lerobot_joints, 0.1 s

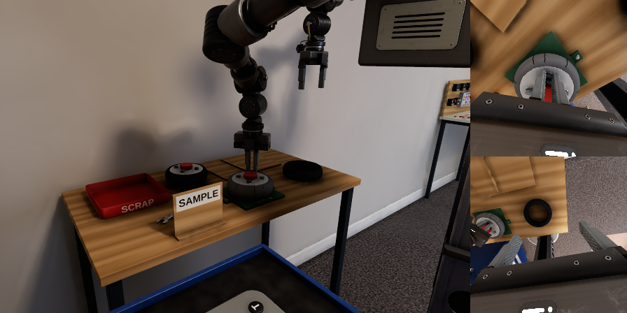R joints 114 43 -121 124 -69 7 -2, 441 -300 1170, 0 0 -100, -19 -98 0, 110. L joints 73 -4 -114 70 -63 -8 97, 483 9 915, 0 0 -100, -93 -38 0, 13. Torso joints 946. Base. Camera -58 769 1255, 60 -74 -30, -78 -63 1
{"right_j1.pos": 113.7, "right_j2.pos": 43.5, "right_j3.pos": -120.6, "right_j4.pos": 124.1, "right_j5.pos": -69.1, "right_j6.pos": 6.5, "right_j7.pos": -1.9, "right_grip.pos": 100, "left_j1.pos": 73.0, "left_j2.pos": -3.6, "left_j3.pos": -113.9, "left_j4.pos": 69.7, "left_j5.pos": -63.0, "left_j6.pos": -8.2, "left_j7.pos": 97.3, "left_grip.pos": 11, "t1.pos": 945.6, "forward.pos": 0.0, "left.pos": 0.0, "turn_left.pos": 0.0}

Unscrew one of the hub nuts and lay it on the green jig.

{"right_j1.pos": 113.8, "right_j2.pos": 43.5, "right_j3.pos": -120.6, "right_j4.pos": 124.2, "right_j5.pos": -69.2, "right_j6.pos": 6.6, "right_j7.pos": -1.9, "right_grip.pos": 100, "left_j1.pos": 70.0, "left_j2.pos": -2.3, "left_j3.pos": -106.9, "left_j4.pos": 68.2, "left_j5.pos": -67.7, "left_j6.pos": -12.6, "left_j7.pos": 124.3, "left_grip.pos": 9, "t1.pos": 944.9, "forward.pos": 0.1, "left.pos": 0.0, "turn_left.pos": 0.0}
